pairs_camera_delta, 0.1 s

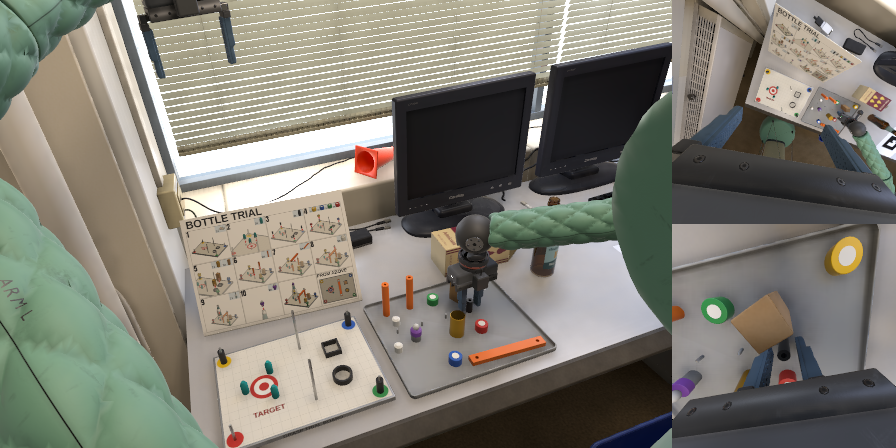R 333 197 1159, 9 84 54, 94 -25 23, 32. L -235 -271 782, 9 84 54, 88 -32 34, 110. Base. Camera 1585, -10 -84 -54

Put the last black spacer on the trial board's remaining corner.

R: position x=+0 y=+0 z=+0 rotation rx=-0.1 ry=+0.0 rz=+0.0 grip=-25 | L: position x=+0 y=+0 z=+0 | base forward=+0 left=+0 turn_left=+0.0
